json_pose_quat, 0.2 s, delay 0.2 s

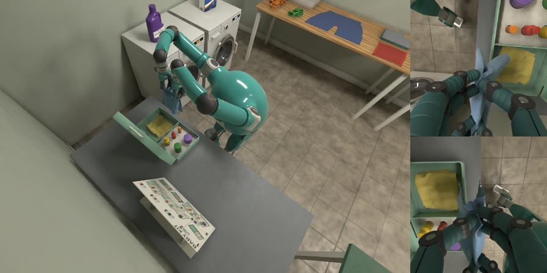R 390 -220 1057, -5 6 -100, -90 -43 2, 0, tips 0 -10 145, 12 5 147, -12 5 147. L 353 -134 1059, 2 -6 -100, 91 42 -1, 0, tips 0 7 146, 12 -6 147, -12 -5 147. Base. Camera 621 663 1967, -27 -44 -86, -89 45 5
{"right": {"position": [0.390, -0.220, 1.057], "rotation": [0.014, -0.845, 0.533, 0.037], "gripper": 0.000, "thumb": [0.000, -0.010, 0.145], "index": [0.012, 0.005, 0.147], "middle": [-0.012, 0.005, 0.147]}, "left": {"position": [0.353, -0.134, 1.059], "rotation": [0.024, 0.539, 0.842, -0.021], "gripper": 0.000, "thumb": [0.000, 0.007, 0.146], "index": [0.012, -0.006, 0.147], "middle": [-0.012, -0.005, 0.147]}, "base": [0.000, 0.000, 0.000]}

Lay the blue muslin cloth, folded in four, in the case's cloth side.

{"right": {"position": [0.390, -0.219, 1.057], "rotation": [0.013, -0.845, 0.533, 0.036], "thumb": [0.000, 0.002, 0.140], "index": [0.012, -0.003, 0.143], "middle": [-0.012, -0.004, 0.142]}, "left": {"position": [0.353, -0.132, 1.060], "rotation": [0.024, 0.538, 0.842, -0.022], "thumb": [0.000, -0.004, 0.141], "index": [0.012, 0.003, 0.144], "middle": [-0.012, 0.005, 0.143]}, "base": [0.008, -0.019, -0.036]}
